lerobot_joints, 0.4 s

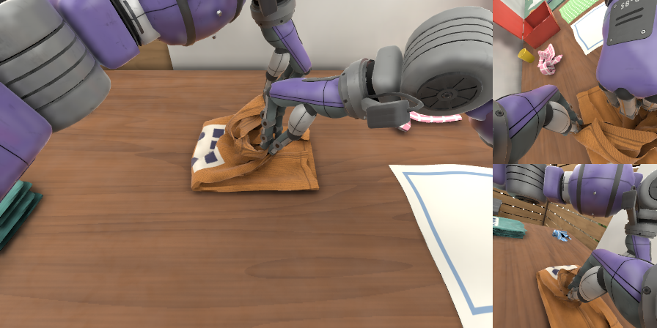R joints 118 57 -77 128 -105 47 -143, 477 -36 95, 0 33 -94, 72 65 23, 0, tips 13 37 126, 19 50 125, 3 50 126, -13 47 122. L joints 128 5 -75 59 87 -88 -26, 602 -47 95, 0 37 -93, -18 91 36, 0, tips 13 -40 126, 22 -51 126, 4 -50 127, -13 -47 122. Torso joints 250. Base. Head 0 49. Camera 210 0 349, 66 0 -75, 0 -100 0
{"right_j1.pos": 118.3, "right_j2.pos": 57.0, "right_j3.pos": -77.0, "right_j4.pos": 128.1, "right_j5.pos": -105.1, "right_j6.pos": 47.3, "right_j7.pos": -143.3, "right_grip.pos": 0, "right_thumb_x.pos": 13.1, "right_thumb_y.pos": 37.3, "right_thumb_z.pos": 125.6, "right_index_x.pos": 19.2, "right_index_y.pos": 49.8, "right_index_z.pos": 125.3, "right_middle_x.pos": 3.5, "right_middle_y.pos": 50.2, "right_middle_z.pos": 125.8, "right_ring_x.pos": -12.6, "right_ring_y.pos": 47.4, "right_ring_z.pos": 122.0, "left_j1.pos": 128.1, "left_j2.pos": 4.6, "left_j3.pos": -75.2, "left_j4.pos": 59.4, "left_j5.pos": 86.7, "left_j6.pos": -87.7, "left_j7.pos": -26.4, "left_grip.pos": 0, "left_thumb_x.pos": 13.2, "left_thumb_y.pos": -40.2, "left_thumb_z.pos": 125.9, "left_index_x.pos": 21.6, "left_index_y.pos": -50.5, "left_index_z.pos": 125.6, "left_middle_x.pos": 4.1, "left_middle_y.pos": -49.9, "left_middle_z.pos": 126.8, "left_ring_x.pos": -12.6, "left_ring_y.pos": -47.2, "left_ring_z.pos": 121.7, "t1.pos": 250.1, "forward.pos": 0.0, "left.pos": 0.0, "turn_left.pos": 0.0, "pan.pos": 0.0, "tilt.pos": 48.7}

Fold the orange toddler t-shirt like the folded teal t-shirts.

{"right_j1.pos": 112.7, "right_j2.pos": 63.4, "right_j3.pos": -78.3, "right_j4.pos": 128.2, "right_j5.pos": -104.5, "right_j6.pos": 40.3, "right_j7.pos": -149.4, "right_grip.pos": 0, "right_thumb_x.pos": 17.1, "right_thumb_y.pos": 60.5, "right_thumb_z.pos": 117.6, "right_index_x.pos": 19.4, "right_index_y.pos": 37.4, "right_index_z.pos": 120.4, "right_middle_x.pos": 4.3, "right_middle_y.pos": 44.0, "right_middle_z.pos": 122.7, "right_ring_x.pos": -12.6, "right_ring_y.pos": 47.8, "right_ring_z.pos": 122.0, "left_j1.pos": 127.6, "left_j2.pos": -1.7, "left_j3.pos": -80.1, "left_j4.pos": 52.8, "left_j5.pos": 86.8, "left_j6.pos": -84.6, "left_j7.pos": -27.0, "left_grip.pos": 0, "left_thumb_x.pos": 17.0, "left_thumb_y.pos": -64.1, "left_thumb_z.pos": 117.3, "left_index_x.pos": 19.8, "left_index_y.pos": -36.3, "left_index_z.pos": 120.0, "left_middle_x.pos": 4.1, "left_middle_y.pos": -42.3, "left_middle_z.pos": 122.5, "left_ring_x.pos": -12.6, "left_ring_y.pos": -47.4, "left_ring_z.pos": 121.7, "t1.pos": 249.5, "forward.pos": 0.0, "left.pos": 0.1, "turn_left.pos": 0.0, "pan.pos": -0.1, "tilt.pos": 48.7}
